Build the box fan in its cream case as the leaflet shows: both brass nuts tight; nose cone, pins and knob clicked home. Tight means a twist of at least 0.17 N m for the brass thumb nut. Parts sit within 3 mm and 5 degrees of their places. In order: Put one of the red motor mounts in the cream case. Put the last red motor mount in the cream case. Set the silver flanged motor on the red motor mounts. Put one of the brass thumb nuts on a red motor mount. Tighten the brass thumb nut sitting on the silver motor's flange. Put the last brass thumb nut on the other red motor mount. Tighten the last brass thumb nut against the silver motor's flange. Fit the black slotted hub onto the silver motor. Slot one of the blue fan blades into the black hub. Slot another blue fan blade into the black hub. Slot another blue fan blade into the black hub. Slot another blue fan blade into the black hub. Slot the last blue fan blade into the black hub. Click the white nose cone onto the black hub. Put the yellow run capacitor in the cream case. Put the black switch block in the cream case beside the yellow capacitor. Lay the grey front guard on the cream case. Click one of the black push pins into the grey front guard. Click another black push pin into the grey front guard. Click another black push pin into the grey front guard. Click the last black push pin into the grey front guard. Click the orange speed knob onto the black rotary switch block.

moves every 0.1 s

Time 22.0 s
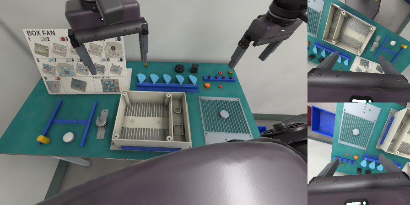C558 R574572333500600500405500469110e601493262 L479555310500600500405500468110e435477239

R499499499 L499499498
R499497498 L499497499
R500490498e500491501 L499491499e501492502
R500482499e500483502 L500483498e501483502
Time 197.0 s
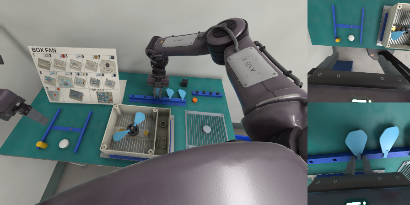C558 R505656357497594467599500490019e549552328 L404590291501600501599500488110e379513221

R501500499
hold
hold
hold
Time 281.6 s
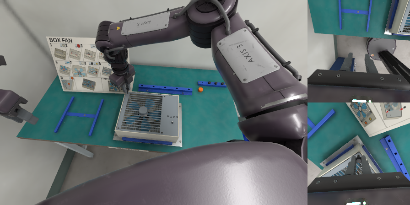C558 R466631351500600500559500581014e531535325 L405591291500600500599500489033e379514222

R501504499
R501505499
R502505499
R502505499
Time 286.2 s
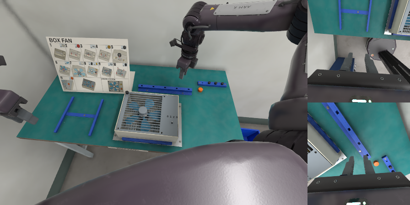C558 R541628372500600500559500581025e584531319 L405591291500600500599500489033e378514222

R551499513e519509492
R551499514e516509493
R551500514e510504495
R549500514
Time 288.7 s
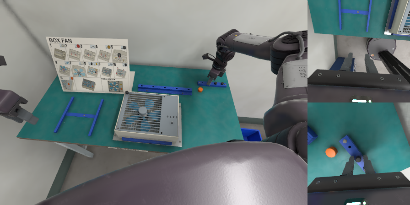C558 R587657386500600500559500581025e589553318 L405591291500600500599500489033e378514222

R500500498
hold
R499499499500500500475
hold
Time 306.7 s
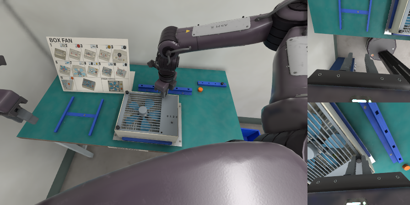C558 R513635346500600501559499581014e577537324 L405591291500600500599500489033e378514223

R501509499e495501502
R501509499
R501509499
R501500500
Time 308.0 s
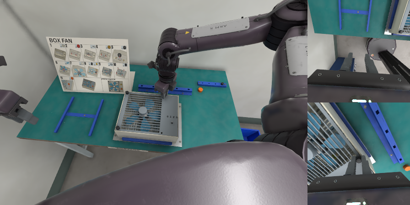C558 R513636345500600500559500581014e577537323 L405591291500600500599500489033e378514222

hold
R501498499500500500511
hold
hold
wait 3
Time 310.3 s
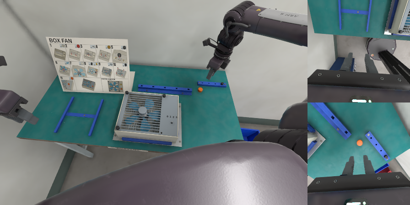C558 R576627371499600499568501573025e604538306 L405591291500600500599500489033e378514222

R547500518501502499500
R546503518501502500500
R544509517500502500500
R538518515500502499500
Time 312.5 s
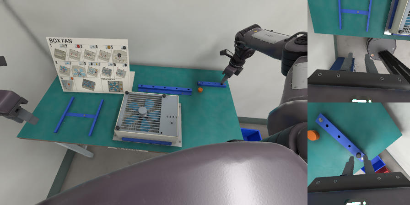C558 R606651384500600500571500570025e594552315 L405591291500600500599500489033e378514222

R499506498
R499513498
R499513498
R499509498
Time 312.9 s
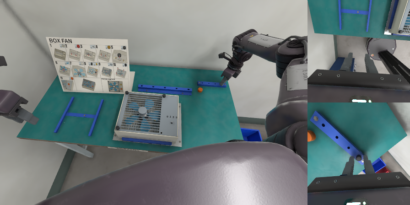C558 R606656383500600500572500570025e593555315 L405591291500600500599500489033e378514222

R498505498
R499502499
hold
R500500498
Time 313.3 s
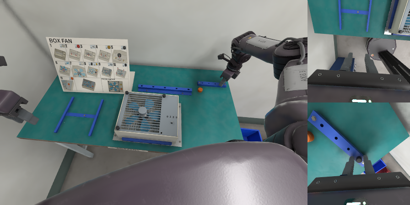C558 R606658383500600500571500570025e592556316 L405591291500600500599500489033e378514222

hold
R499498498500501500475
hold
R500498498500500500500
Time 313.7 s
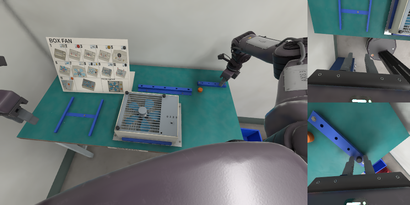C558 R606658383500600500572500569025e592556316 L405591291500600500599500489033e378514222

R500499498
hold
hold
R499492499
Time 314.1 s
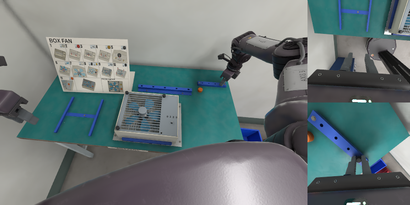C558 R606658383500600500572500570014e592556316 L405591291500600500599500489033e378514222

R499479499
R499464498
R498452496
R494447493
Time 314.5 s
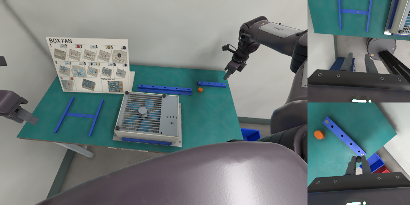C558 R606641383500600500572500570014e597548313 L405591291500600500599500489033e378514222

R487448487
R477457479
R468470471
R461483465
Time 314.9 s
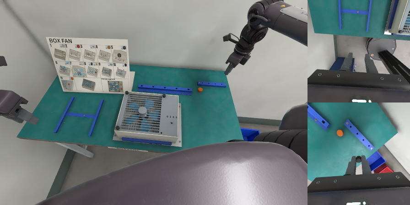C558 R595625373500600501572499570014e607541303 L405591291500600500599500489033e378514222

R458493462
R458498462
R457500462
R457500462e504500494
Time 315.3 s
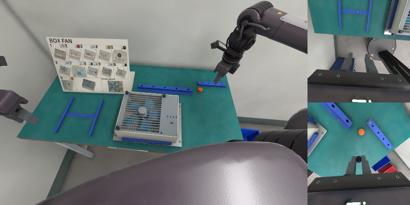C558 R578624359501600501572499570014e613543296 L405591291500600500599500489033e378514223

R457500462e501496498
R457500462
R457500461
R457500462
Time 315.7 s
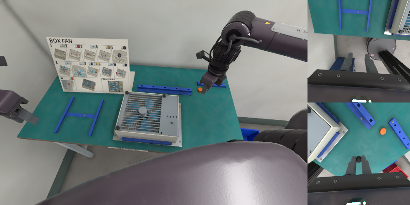C558 R558623341501600501572499570014e613542295 L405591291500600500599500489033e378514223

R458500462
R457500462e487490517
R457500462e479483522
R458500462e476481524
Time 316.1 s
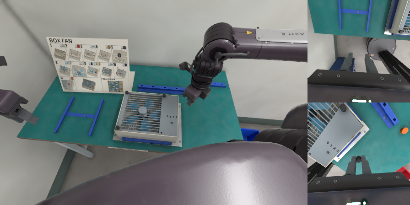C558 R539623325501600501572499570014e607538302 L405591291500600500599500489033e378514223

R458500462
R458499462499501501500 L500499499
R458500462
R459501463
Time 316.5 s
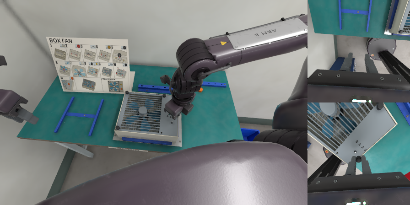C558 R520624309500600500572500569014e592532315 L405591291500600500599500489033e378514223

R459502463e445491526
R467507470
R480514481
R491516490
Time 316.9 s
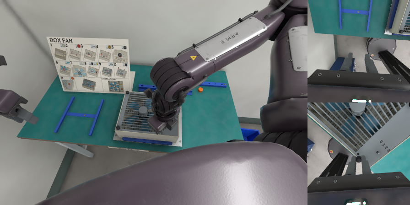C558 R508628298500600500572500569014e572531324 L405591291500600500599500489033e379514223

R498512496
R501506500
hold
hold
hold
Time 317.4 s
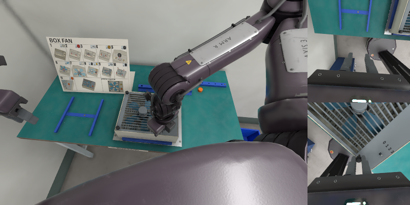C558 R507631298500600500572500569014e570533325 L405591291500600500599500489033e378514223

hold
hold
R502500500
hold
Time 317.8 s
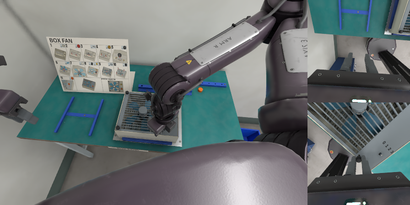C558 R508631298500600500572500569014e570533325 L405591291500600500599500489033e378514223

R502500500
hold
R501500499
hold
R501501499
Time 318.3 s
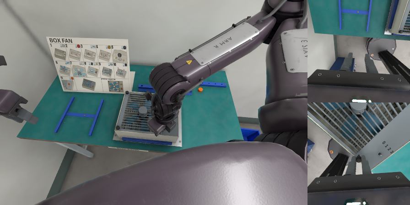C558 R508631298500600500572500569014e570534325 L405591291500600500599500489033e378514223

R502503498
R502504498
R501505499
R501505500
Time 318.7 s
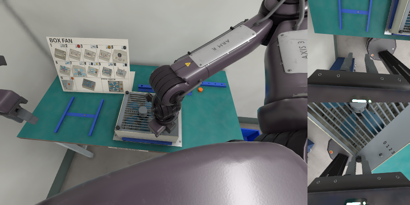C558 R508633298500600500572500569014e570535325 L405591291500600500599500489033e378514223

R501505499
R501505499
R501506499
R501506499
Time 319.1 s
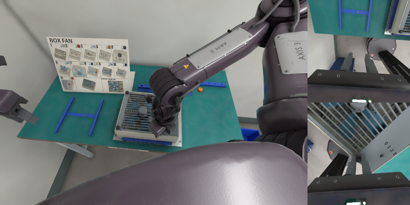C558 R508635298500600500572500569014e569536326 L405591291500600500599500489033e378514223

R501506499
R501507499
R501508499500500500500
R501508499
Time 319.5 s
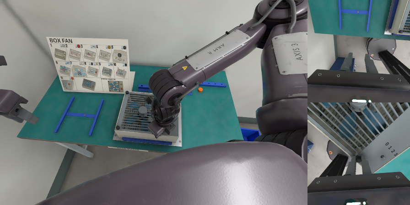C558 R508636298500600500572500569014e569537326 L405591291500600500599500489033e378514223

R501508499
R501500499
hold
hold
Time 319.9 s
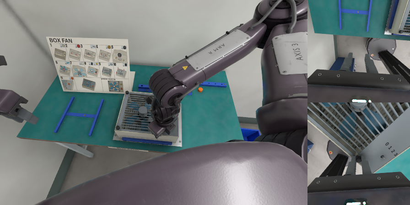C558 R508636298500600500572500569014e569537326 L405591291500600500599500489033e378514223

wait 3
R501499499
R501498499
R501497499
hold
hold
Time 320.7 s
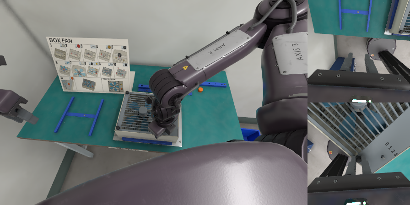C558 R508636298500600500572500569014e569537326 L405591291500600500599500489033e378514222

R501499499
R501499499500500500511
R501499499
hold
hold
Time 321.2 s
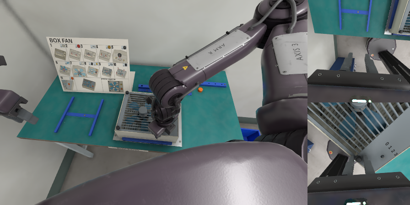C558 R508636298500600500572500569025e569537326 L405591291500600500599500489033e378514223

R501498500
R503489502
R507480506500502500500
R517480518500505500500
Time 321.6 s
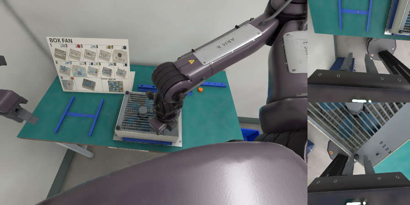C558 R510630300500600500574500567025e573534325 L405591291500600500599500489033e378514223

R528486531500508500504
R533494537500510500500
R535499539500510500506
R534500540500510500500e534504479
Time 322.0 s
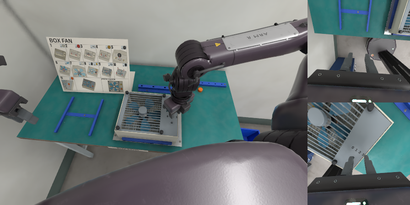C558 R524628317500600499583501556031e592535315 L405591291500600500599500489033e378514223

R533499539500511500504e526503481
R533499539501511499500e522505484
R534500539501510499500e516505487
R533500539500510500500e511504490
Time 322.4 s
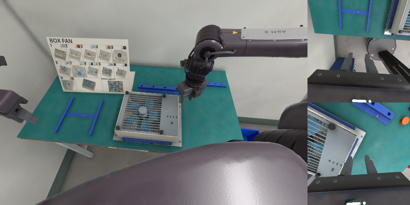C558 R539628335500600499591501541033e603537307 L405591291500600500599500489033e378514223

R533499539500510500504e507502493
R534499539501510499500
R533499539501510499500
R533500538501511500500
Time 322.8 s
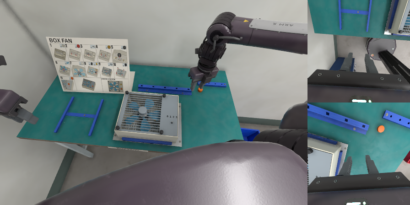C558 R554628353500600499596500527037e605538305 L405591291500600500599500489033e378514223

R533501538501511500504
R532506537500510500500
R528513534500509500500
R523523528501507499500
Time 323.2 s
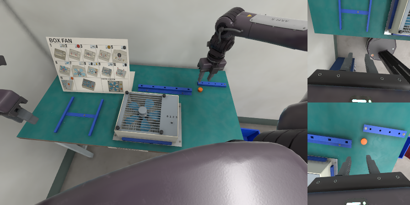C558 R567632369499600499599501512041e603539307 L405591291500600500599500489033e378514222

R517532520501505499500e484506515
R511538512501503500500
R505537505501502500500
R501531500e494520507
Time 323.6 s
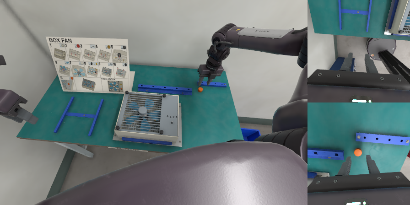C558 R572648374500600499600500507041e598544312 L405591291500600500599500489033e378514222

R499521499e496516505
R500513498
R498506499
hold
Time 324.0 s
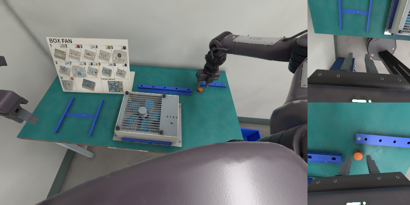C558 R572654374500600500600500507041e597549313 L405591291500600500599500489033e378514222

hold
hold
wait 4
R499499498
hold
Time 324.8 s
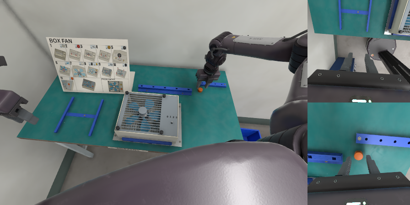C558 R571654374500600500600500507041e597549313 L405591291500600500599500489033e378514222

hold
hold
R500506499
R499514498
R499515498
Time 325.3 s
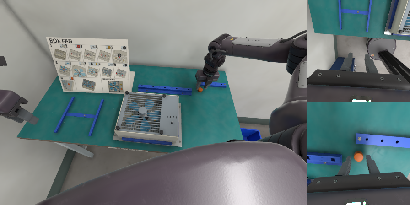C558 R571657374500600500600500507041e596550314 L405591291500600500599500489033e378514223

R499511499
R500506499
R500503499
hold
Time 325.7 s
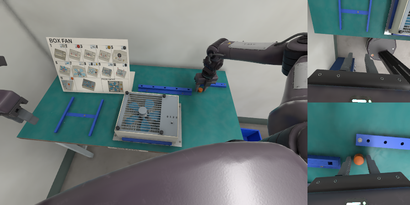C558 R571661374500600500600500507041e595552315 L405591291500600500599500489033e378514222

hold
R500499499500500500472
hold
hold
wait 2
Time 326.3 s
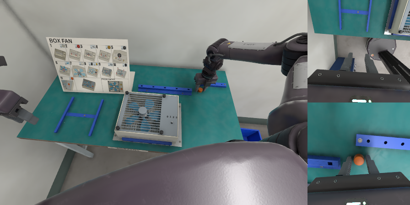C558 R571661374500600500600500507031e595552315 L405591291500600500599500489033e378514222

hold
hold
hold
R500497499
R500485499
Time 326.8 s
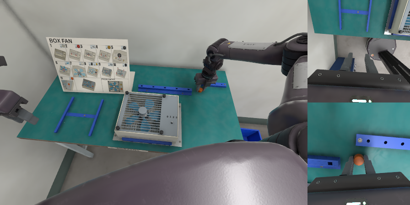C558 R571661374500600500600500507027e595552315 L405591291500600500599500489033e378514222

R500471499
R499458498
R498449496
R493446489
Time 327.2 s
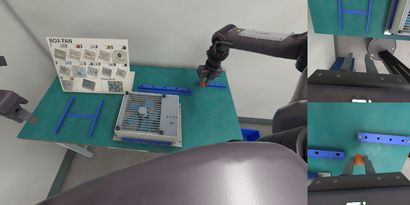C558 R571644373500600500600500507027e600545311 L405591291500600500599500489033e378514222

R486451480e510482489
R478464470
R471477461
R467488456
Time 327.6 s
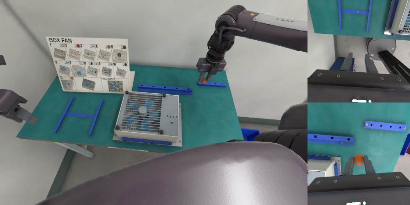C558 R562627361500600500600500507027e606540305 L405590291500600500599500489033e378514222

R466496454
R466500454
R466501454e497494503
R466500454e492489507
